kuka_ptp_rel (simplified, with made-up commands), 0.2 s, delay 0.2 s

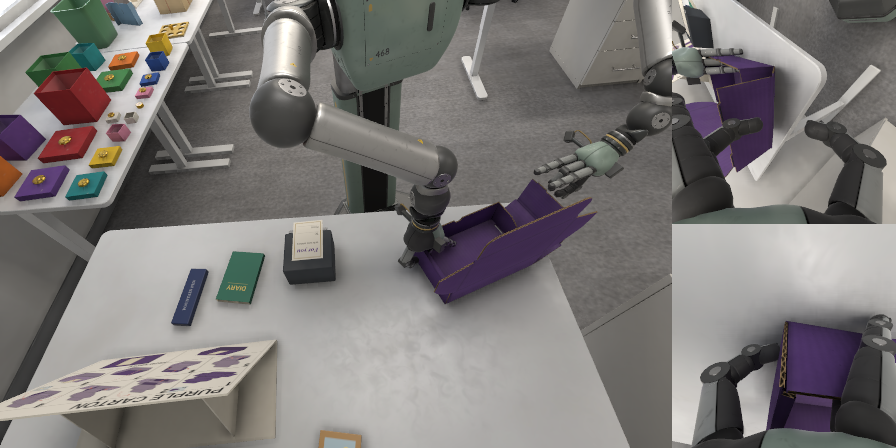R joints 98 22 -123 103 -61 -2 63, 499 -118 809, 5 -3 -100, -28 96 -5, 6, tips 0 -12 129, 23 94 136, 0 12 131, -23 97 134. L joints 90 70 -113 101 -38 35 41, 494 242 881, 3 -74 -67, -2 67 -75, 44, tips 0 31 129, 23 -103 129, 0 -30 131, -23 -101 130. Torso joints 715. Base. Camera 844 -374 1566, -57 11 -81, 33 94 -11

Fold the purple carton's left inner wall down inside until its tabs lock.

R: GRIP(0.0)
L: PTP_REL {A1 -1.50, A2 -1.14, A3 0.51, A4 0.03, A5 1.69, A6 -0.68, A7 0.94}
L: GRIP(32.5)
L: SET_thumb({thumb_x 0.0, thumb_y -4.6, thumb_z 0.0})
L: SET_middle({middle_x 0.0, middle_y 6.9, middle_z 0.1})
